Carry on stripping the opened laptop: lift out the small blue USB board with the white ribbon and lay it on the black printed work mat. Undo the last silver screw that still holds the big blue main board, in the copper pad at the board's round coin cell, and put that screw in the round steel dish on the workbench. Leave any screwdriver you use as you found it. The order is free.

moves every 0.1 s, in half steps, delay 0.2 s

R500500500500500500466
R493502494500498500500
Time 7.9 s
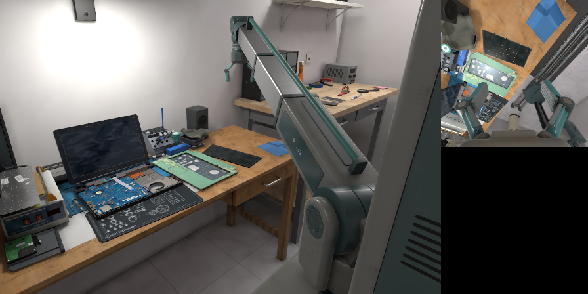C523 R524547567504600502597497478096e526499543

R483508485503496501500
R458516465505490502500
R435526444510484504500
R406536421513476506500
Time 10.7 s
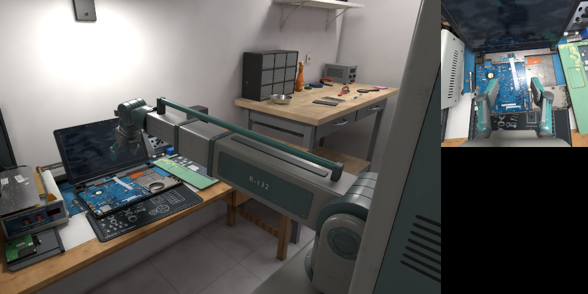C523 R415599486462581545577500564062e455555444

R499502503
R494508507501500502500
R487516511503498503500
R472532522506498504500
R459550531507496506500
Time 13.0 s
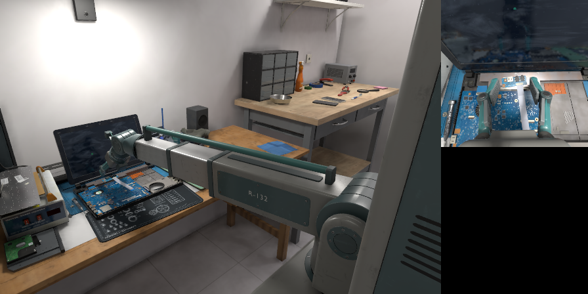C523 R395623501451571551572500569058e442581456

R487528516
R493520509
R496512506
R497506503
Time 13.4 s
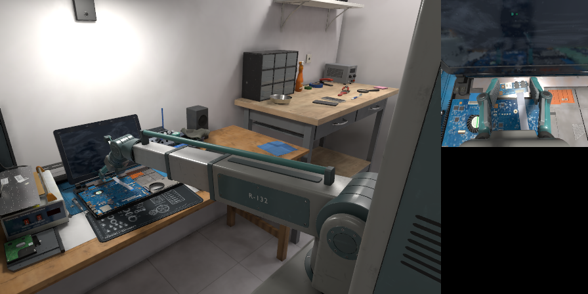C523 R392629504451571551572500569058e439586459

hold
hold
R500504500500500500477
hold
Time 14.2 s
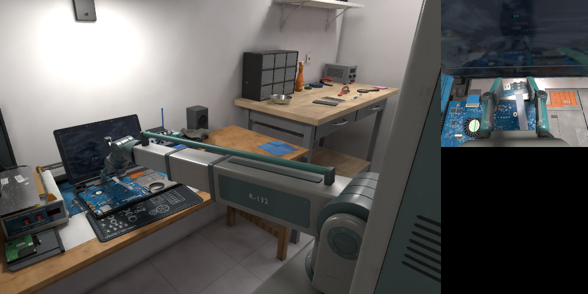C523 R392630505450571551572501569045e439587460

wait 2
R498502501499500498504
R502492499
R506476493499504498500
R516456487500508500500
R531436475500516500500
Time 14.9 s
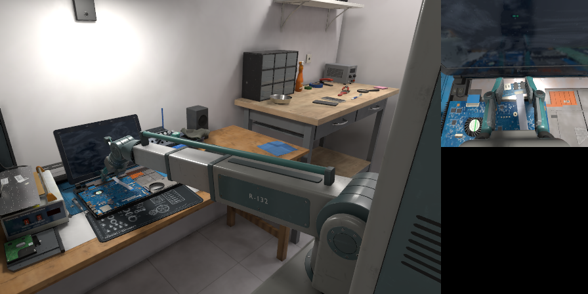C523 R392629505451571550572500570042e439586460

R546428465500524500500
R565426453497538499500
R582436442497550497500
R599450435497562497500
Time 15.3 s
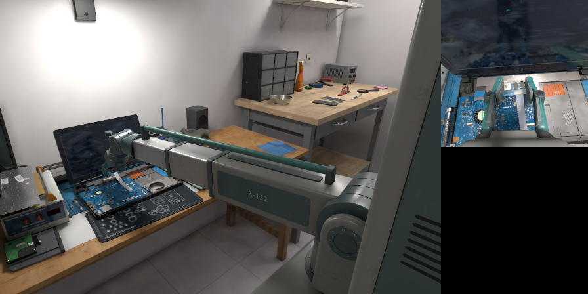C523 R396621502455571554577500564042e441579455

R610466431497570497500
R618480430499576498500
R621490431500580500500
R622502434502580499500
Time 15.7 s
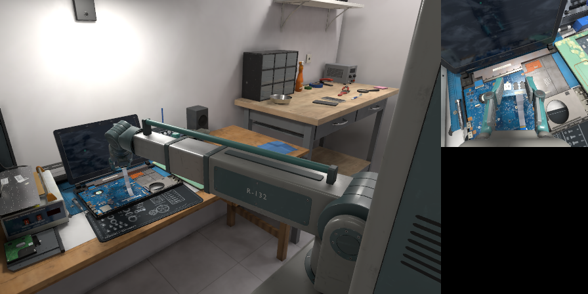C523 R411612492474573563592500538042e446570441

R623512441500582500500
R621526448499582498500
R620536455499580498500
R613546464501574497500
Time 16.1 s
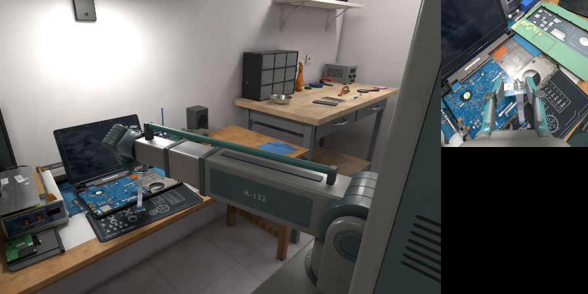C523 R431611481503573569600501495042e450570428

R602552470503566497500
R583556482503552497500
R561554491503538497500
R540546499501522497500
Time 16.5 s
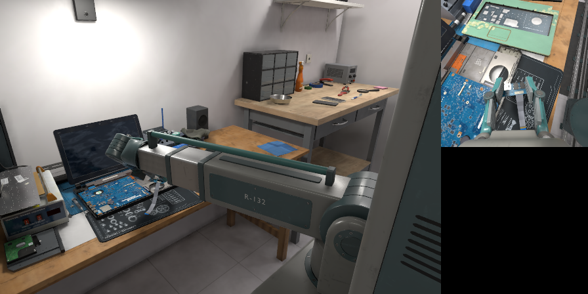C523 R449617475531572562589501455042e453575426

R525534503
R512520504
R505510502500502500500
hold
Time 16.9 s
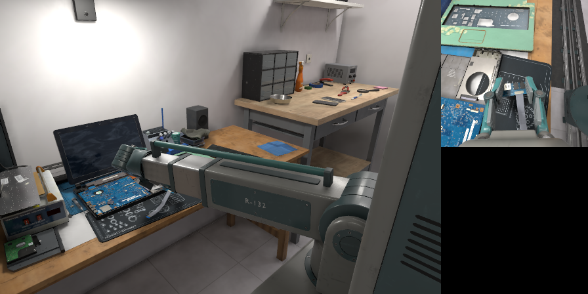C523 R458625474542571557580500440042e454582428

hold
hold
R500506500
R503512501
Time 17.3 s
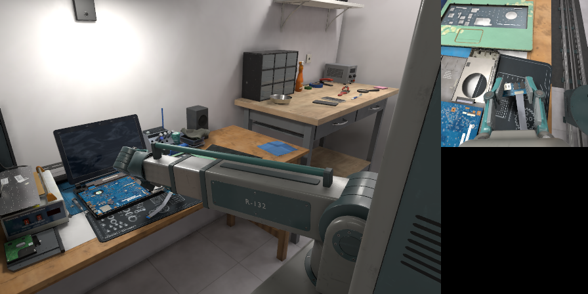C523 R458626474543571556580500439042e455583428

R504522505
R507530506
R507534506
R507532506
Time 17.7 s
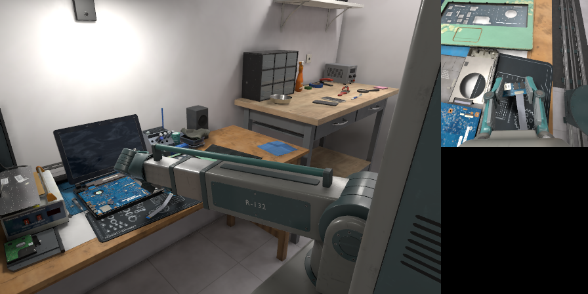C523 R459629475543571556580500439042e455585428

R506524504
R503516503
hold
hold
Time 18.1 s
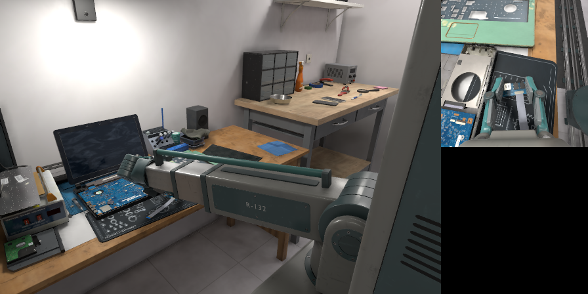C523 R460633476543571556580500439042e456589429

hold
R500500500500500500513
hold
hold
hold
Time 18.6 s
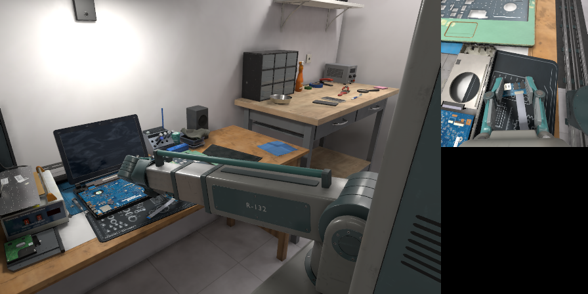C523 R460634476543571556580500440042e456590429

hold
hold
R497494499
R497486497500498500500
R494472496498496501500
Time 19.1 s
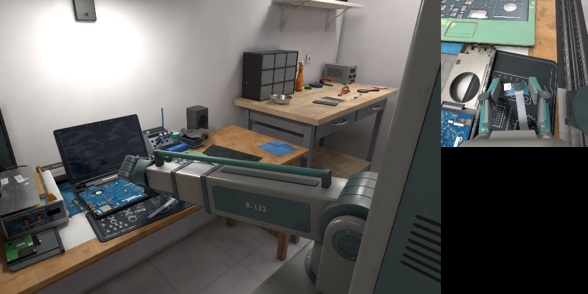C523 R460634476543571556580500440055e456590429

R488458492498494501500
R477446490494488502500
R464438484489478504500
R446436483481466507500
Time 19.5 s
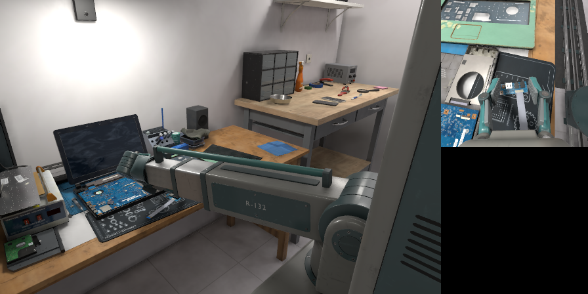C523 R459629475541571557581500441055e456587429

R432436480476456510500
R425442480476452510500
R430450480478454511500
R445462485485462510500
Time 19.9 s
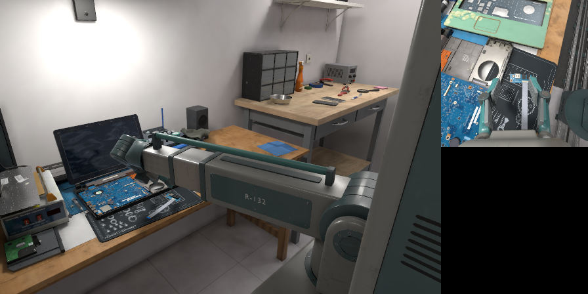C523 R450619472528579555591498458055e455575427

R460474490490472508500
R476486494
hold
R497498499498498501500
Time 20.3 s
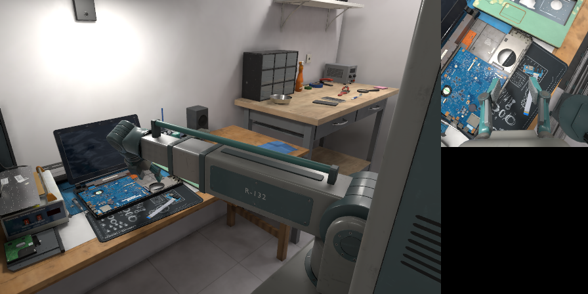C523 R441613469512584552597500477055e455566426

R500500500
hold
hold
R486500497495494498462
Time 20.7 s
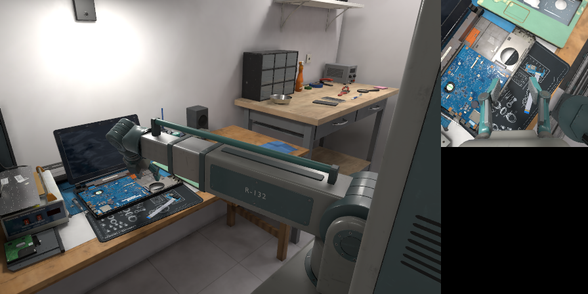C523 R440612469511585552598500479055e455565426

R469498493490486496500
R434494485477472492500
R403492478468458489500
R370488470459442488500
R348486463453430491500
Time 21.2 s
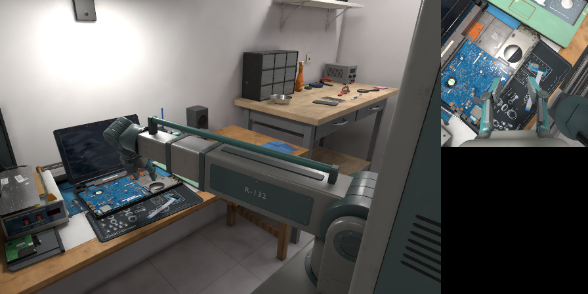C523 R436612468510587548599497485046e451564427

R339490463452424493500
R340496464454424497500
R352510468458428497500
R367526473464436497500
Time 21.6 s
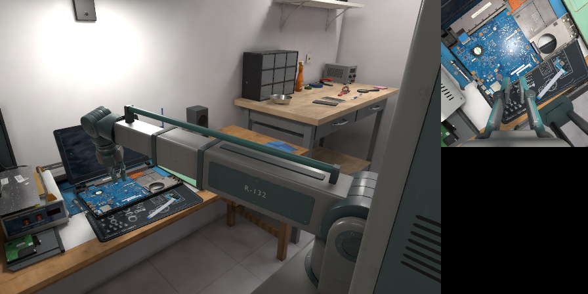C523 R414610463502596528597491522017e434558433

R389540481473448496500
R411548488479460495500
R437544493486472497500
R457532495490482497500
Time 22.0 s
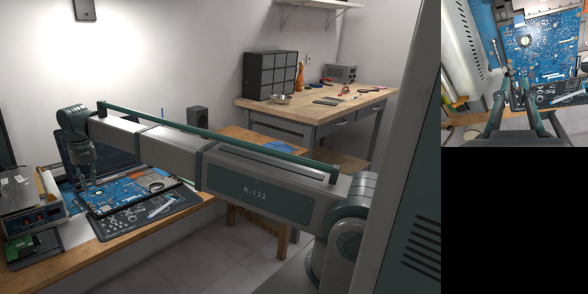C523 R391613458498600507582497557017e414558441

R478518498
R488508498
hold
hold
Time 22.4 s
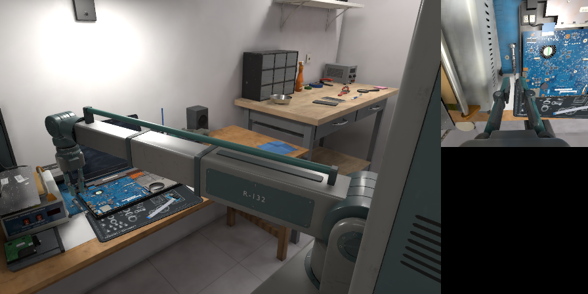C523 R382619457500600500574500568017e404563444

R500500500
hold
R501504502500498500497
R501510502
R498522501
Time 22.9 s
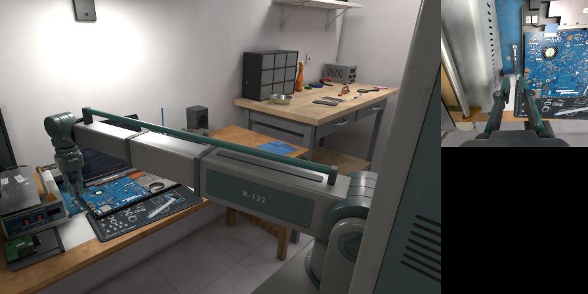C523 R382620457500600500574500568017e404563444

R496534501
R494546502500498500500
R493552503
R493550503
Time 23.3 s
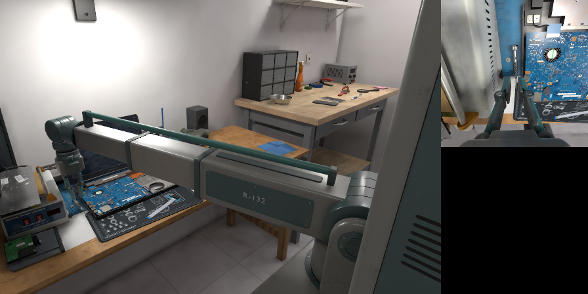C523 R382623457500600500573500568014e404566444

R494542502
R498530501
R498522501
R499516498
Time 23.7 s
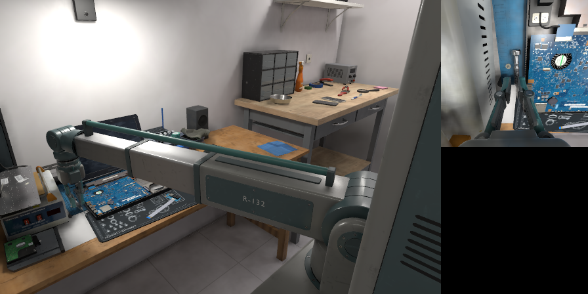C523 R381631457500600500572500569014e402573445

R499512498
hold
R497512499
hold
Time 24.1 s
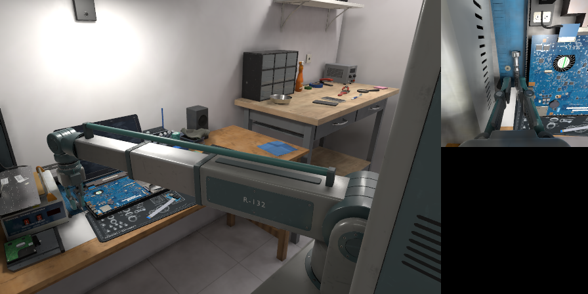C523 R381633457500600500572500569014e402575445

hold
R497512497500500500495
hold
hold
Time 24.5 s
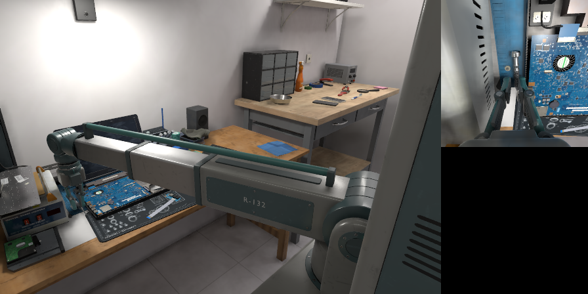C523 R381633457500600501572500569014e402575445

hold
hold
hold
hold
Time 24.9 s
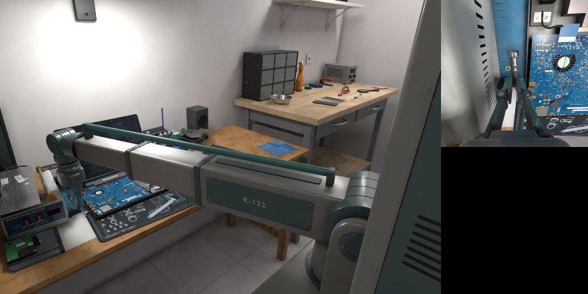C523 R381633457500600501572499569008e402575444

hold
R500504500497498499506
R500498500
hold
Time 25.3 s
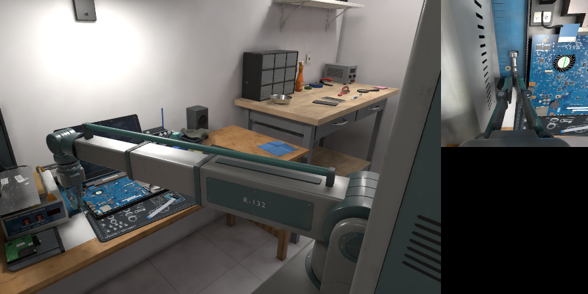C523 R381633457500600501572499569008e402575444

R501496502
R503498501
R501500502
R500504500
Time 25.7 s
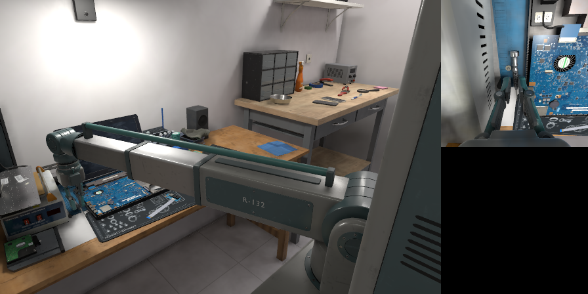C523 R381632457500600500572500570014e402575445

R500506500
R500508500
R500508500
R500506500
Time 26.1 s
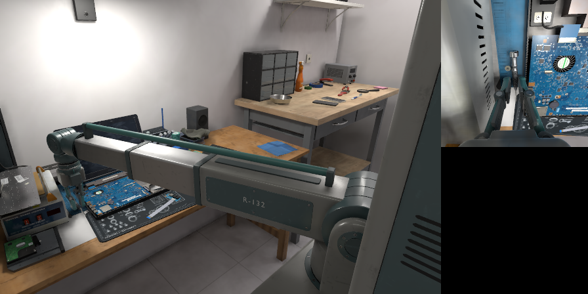C523 R381633457500600500572500570014e402575445

R499504498
hold
R499502498
R500502500
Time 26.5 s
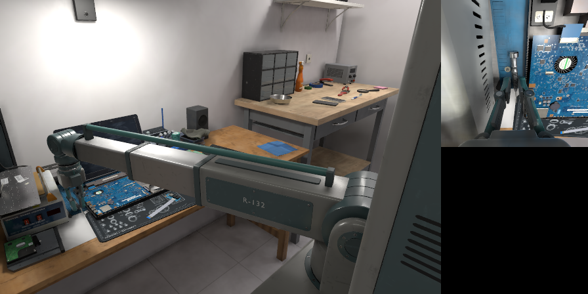C523 R381634457500600500572500570014e402576445

hold
hold
hold
R500500500500500500495
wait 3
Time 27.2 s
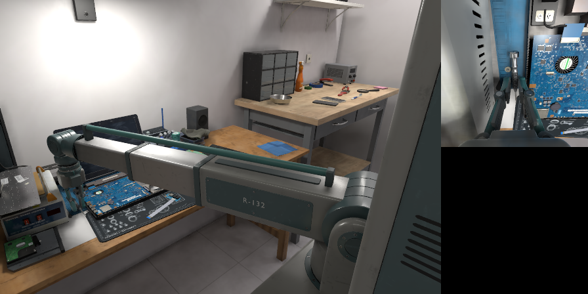C523 R381634457500600500572500570014e402576445

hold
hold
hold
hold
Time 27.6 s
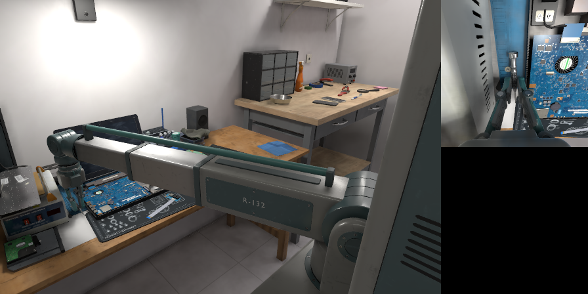C523 R381634457500600500572500570011e402576445

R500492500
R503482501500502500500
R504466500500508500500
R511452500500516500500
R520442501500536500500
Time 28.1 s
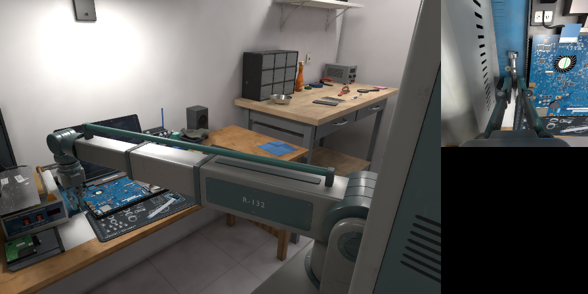C523 R381633457500600500572500569011e402575445

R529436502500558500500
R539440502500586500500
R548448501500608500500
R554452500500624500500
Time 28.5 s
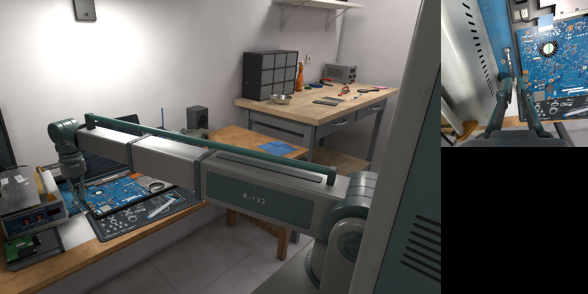C523 R384623457500600500585500552009e405568445

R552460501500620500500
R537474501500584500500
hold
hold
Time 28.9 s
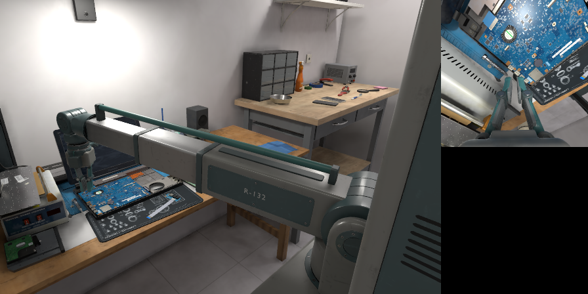C523 R392616458500600500599500490009e413561445

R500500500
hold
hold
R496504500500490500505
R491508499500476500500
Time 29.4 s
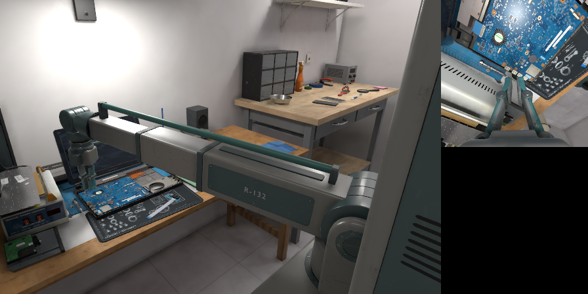C523 R394615458500600500598500478009e415559445

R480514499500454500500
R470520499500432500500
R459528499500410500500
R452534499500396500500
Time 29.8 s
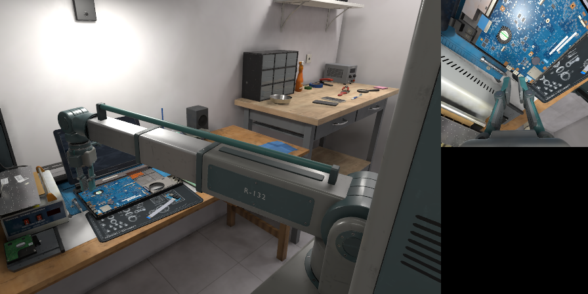C523 R392616458500600500600500493014e414560445

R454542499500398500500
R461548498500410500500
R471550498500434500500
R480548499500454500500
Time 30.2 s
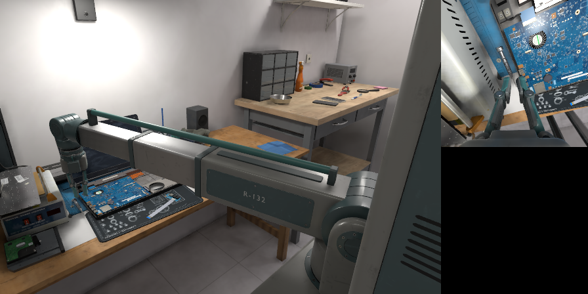C523 R385622457500600500589500546014e407565445

R487540501500474500500
R494530500
R498516501501494502500
hold
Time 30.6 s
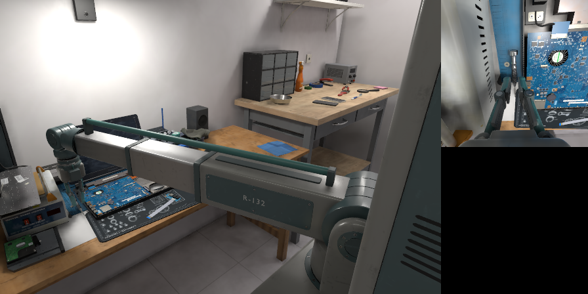C523 R381630457501600500574500568014e403572445

R500502500
hold
hold
R499502498
R499504498
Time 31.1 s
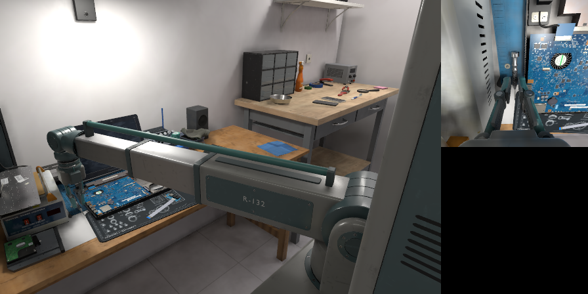C523 R381631457500600500572500569014e403573445

R501508497
R501512497500502500500
R501514497
R500514496
R501512497
